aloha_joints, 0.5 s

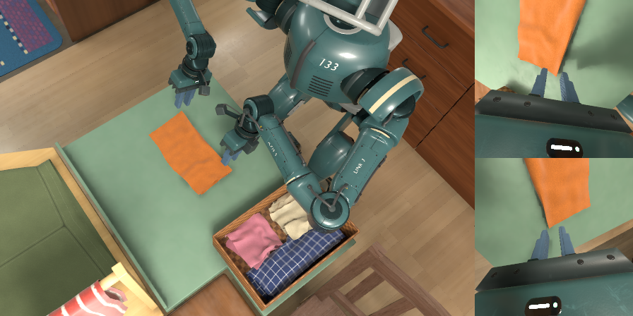R joints 101 59 -105 135 -111 76 -7, 393 -196 56, 36 2 -93, 93 -6 36, 21. L joints 82 23 -86 123 62 -98 13, 389 29 54, 38 -1 -92, -92 -10 -38, 26. Torso joints 246. Base. Camera 734 437 1212, -28 -31 -91, -79 61 4
[1.428, 0.393, -1.493, 2.147, 1.079, -1.710, 0.230, 0.24, 1.770, 1.023, -1.836, 2.362, -1.931, 1.332, -0.121, 0.19, 0.246, 0.000, 0.000, 0.000]

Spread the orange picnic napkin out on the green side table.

[1.405, 0.318, -1.425, 1.984, 1.162, -1.723, 0.427, 0.32, 1.778, 1.121, -1.793, 2.278, -1.769, 1.294, -0.171, 0.19, 0.247, 0.000, 0.000, 0.000]
